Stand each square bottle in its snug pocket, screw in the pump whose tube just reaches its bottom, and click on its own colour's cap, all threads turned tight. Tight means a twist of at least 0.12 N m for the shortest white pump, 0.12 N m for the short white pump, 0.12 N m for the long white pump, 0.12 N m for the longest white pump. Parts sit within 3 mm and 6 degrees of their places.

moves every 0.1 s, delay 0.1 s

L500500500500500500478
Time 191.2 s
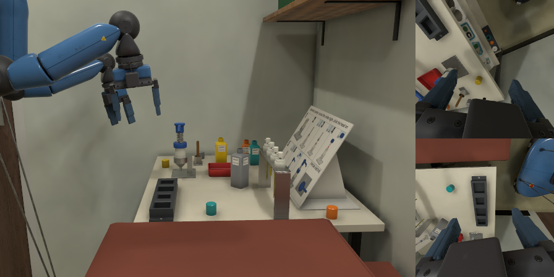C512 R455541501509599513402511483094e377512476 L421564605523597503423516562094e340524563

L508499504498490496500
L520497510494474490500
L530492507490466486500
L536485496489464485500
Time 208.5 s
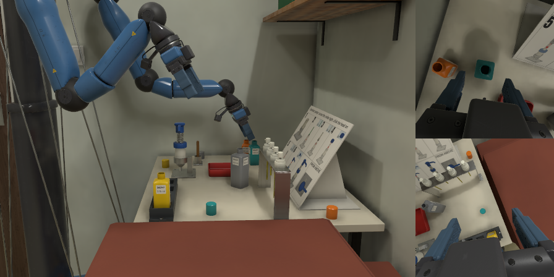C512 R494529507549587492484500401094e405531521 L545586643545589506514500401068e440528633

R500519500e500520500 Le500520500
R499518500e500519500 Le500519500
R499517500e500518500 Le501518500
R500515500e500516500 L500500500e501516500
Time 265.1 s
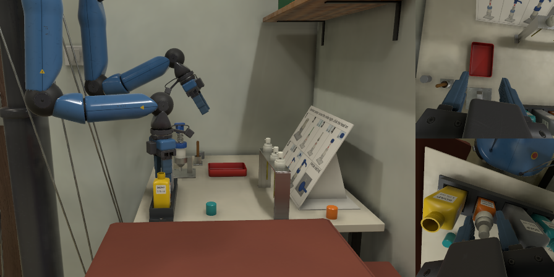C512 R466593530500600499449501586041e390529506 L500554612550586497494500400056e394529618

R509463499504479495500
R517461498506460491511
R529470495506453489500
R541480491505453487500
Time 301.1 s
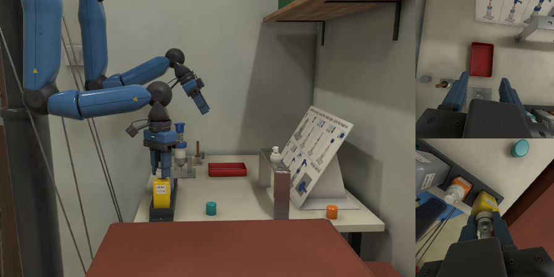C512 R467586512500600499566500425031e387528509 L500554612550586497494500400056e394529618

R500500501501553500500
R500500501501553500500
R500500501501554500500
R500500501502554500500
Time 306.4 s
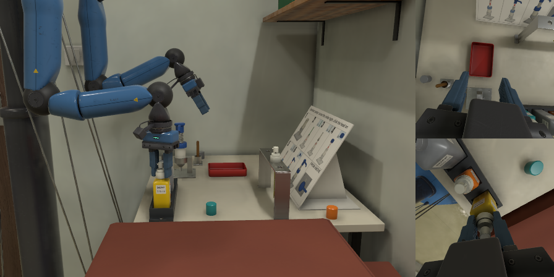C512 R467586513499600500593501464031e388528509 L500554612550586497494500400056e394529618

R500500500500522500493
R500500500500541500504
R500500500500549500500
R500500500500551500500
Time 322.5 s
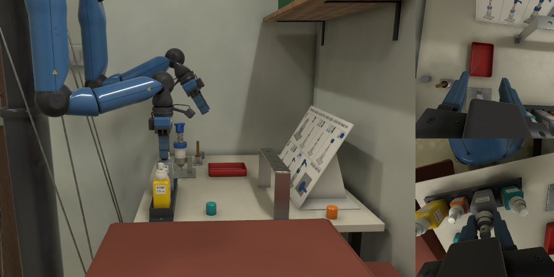C512 R466581546500600500517500598031e396529507 L500554612550586497494500400056e394529618

R499500500499554500500
R500500500500554501500
R500500499500554501500
R499500500500553500500
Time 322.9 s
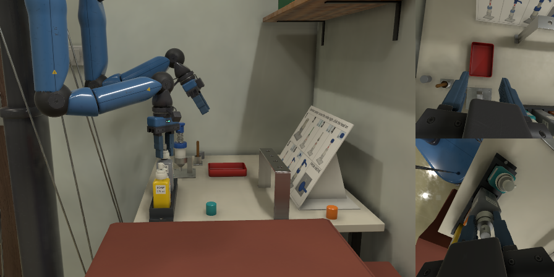C512 R466581547500600500585500553031e396529507 L500554612550586497494500400056e394529618

R499500500500553500500
R500500500500554501500
R500500500500554501500
R499500500500554501500
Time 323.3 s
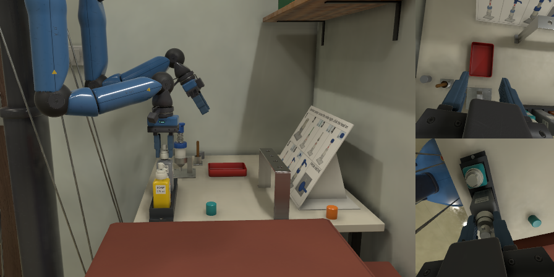C512 R466581546500600500599500484031e396529507 L500554612550586497494500400056e394529618

R499500500500553500500
R499500500500553500500
R500499500500554501500
R500499500500554501500
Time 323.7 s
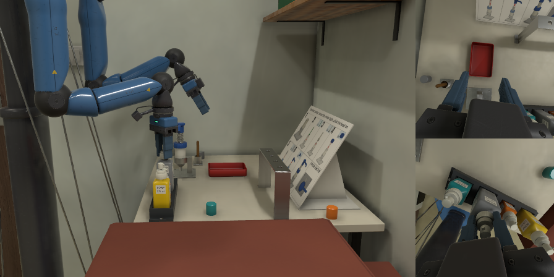C512 R466581546500600500555500417031e396529507 L500554612550586497494500400056e394529618

R500500500500553500500
R500500500500553500500
R500500500500553500500
R500500500500554500500
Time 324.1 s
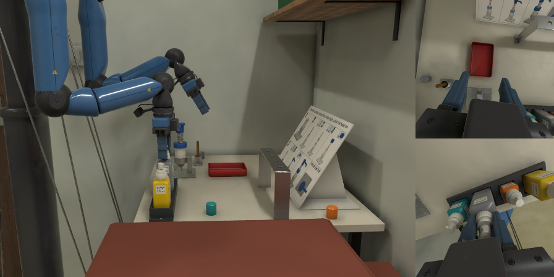C512 R466581547500600500466500406031e397529507 L500554612550586497494500400056e394529618

R500500500500554500500
R500500500500553500500
R500500500500553500500
R500500500500554500500
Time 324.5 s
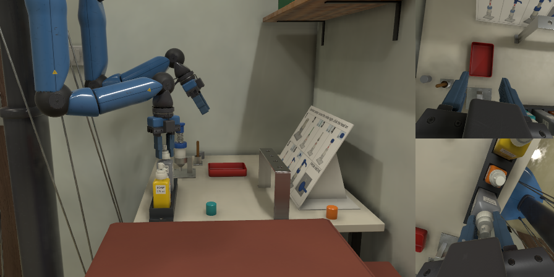C512 R466581547500600500408500462031e397529507 L500554612550586497494500400056e394529618

R499500500500554500500
R499500500499553500500
R500500500499553500500
R500500499500550500510
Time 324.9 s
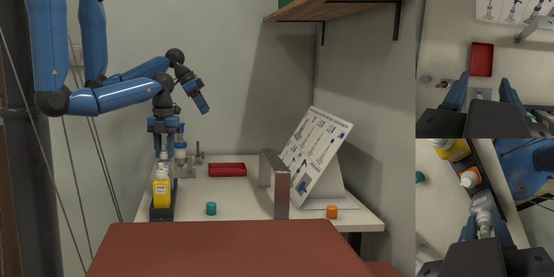C512 R466582547500600500409500542031e396529507 L500554612550586497494500400056e394529618

R500500499500531500500
hold
hold
R500499500500500500500
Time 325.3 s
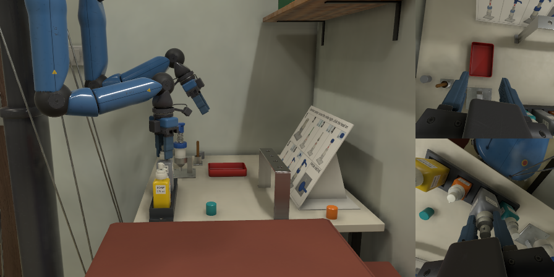C512 R466582546500600500431500573038e396529507 L500554612550586497494500400056e394529618

hold
hold
hold
R499500500500478500500
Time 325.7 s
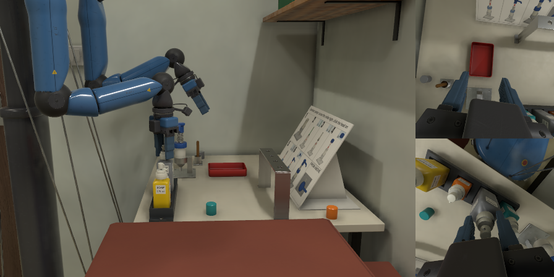C512 R466581547500600500431500573041e396529507 L500554612550586497494500400056e394529618

R499500500500455500500
R500500500500448500500
R500500500500448500500
R500500500500448500500
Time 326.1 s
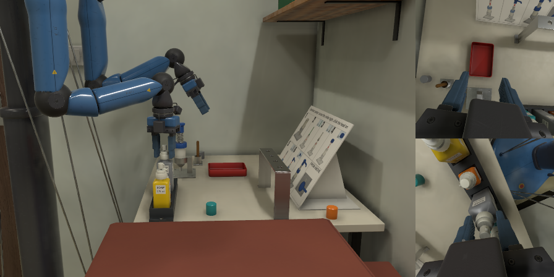C512 R466582547500600500401500517041e396529507 L500554612550586497494500400056e394529618

R500500500500448500500
R500499500500447500500
R500499500500447500500
R500500500500448500500
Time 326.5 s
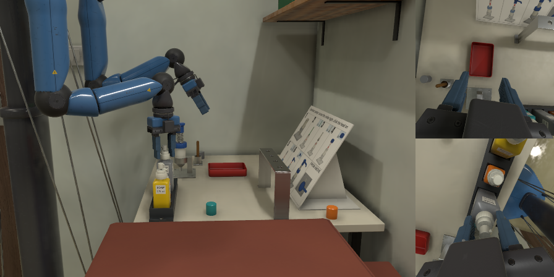C512 R466581547500600500427500432041e396529507 L500554612550586497494500400056e394529618

R500500500500448500500
R500500500500448500500
R500500500500448500500
R500500500500447500500
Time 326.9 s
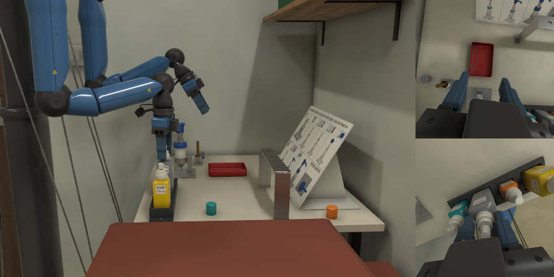C512 R466582547500600500488500401041e396529507 L500554612550586497494500400056e394529618

R500500500500448500500
R500500500500448500500
R500499500500448500500
R500499500500448500500
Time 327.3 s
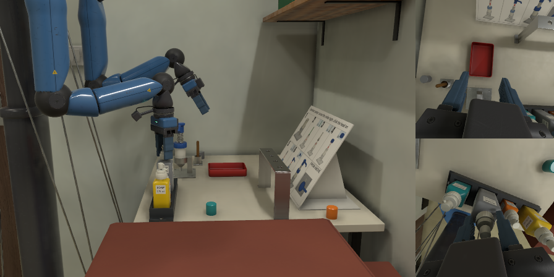C512 R466582547500600500571500430041e396529507 L500554612550586497494500400056e394529618

R500500500500448500500
R499500500500447500500
R499500500500451500500
R500500499500470500500
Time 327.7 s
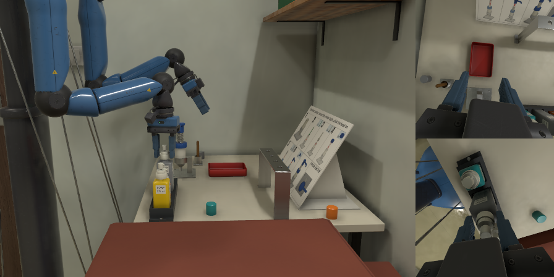C512 R466582547500600500600500502041e396529507 L500554612550586497494500400056e394529618

hold
R500499500500499500500
R500499500500500500484
R500500500
hold
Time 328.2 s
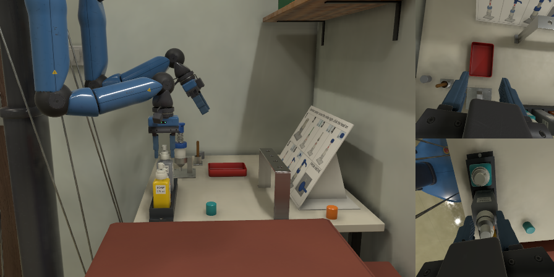C512 R466581546500600500599500510041e396529507 L500554612550586497494500400056e394529618

hold
hold
hold
R500500500500504500500
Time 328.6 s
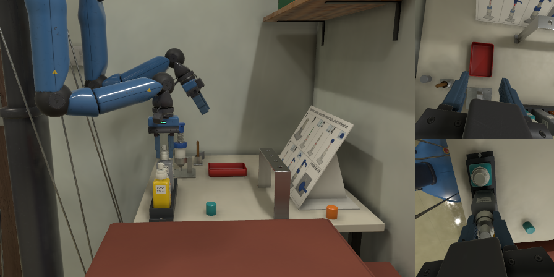C512 R466582546500600500599500510030e396529507 L500554612550586497494500400056e394529618

R500500500500522500494
R500500500500541500500
R500500500500549500500
R500500500499551500500
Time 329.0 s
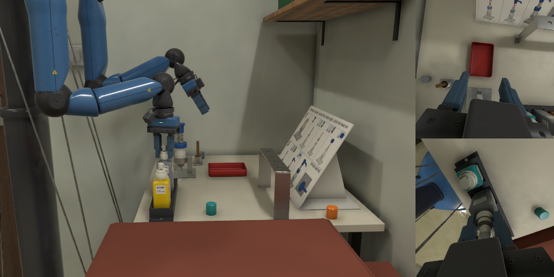C512 R466582546500600500595500468030e396529507 L500554612550586497494500400056e394529618

R500500500499551500500
R500500500500551500500
R500500500500551500500
R500500500500551500500
